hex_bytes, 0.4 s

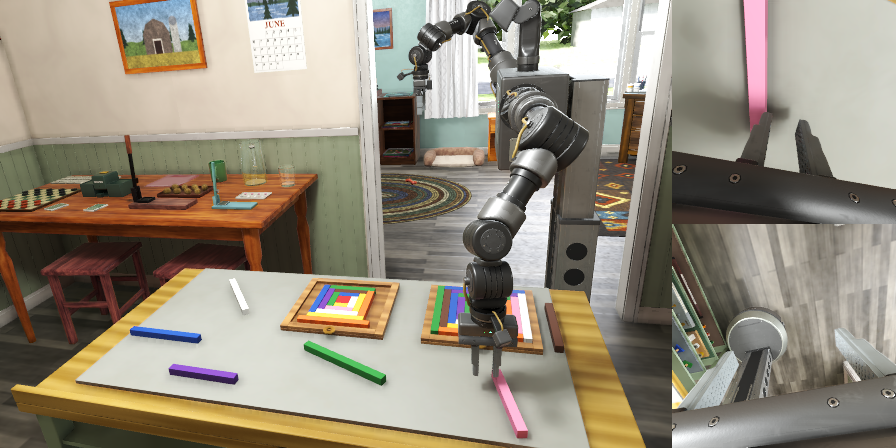R 325 273 1974, 0 100 0, 27 0 96, 110. L 258 652 819, 0 100 0, -98 0 21, 28. Base. Camera 711, -3 35 94, 100 8 0

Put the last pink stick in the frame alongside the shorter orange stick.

8008008008008008000009AE6877F77FE81E62DBE9800800800
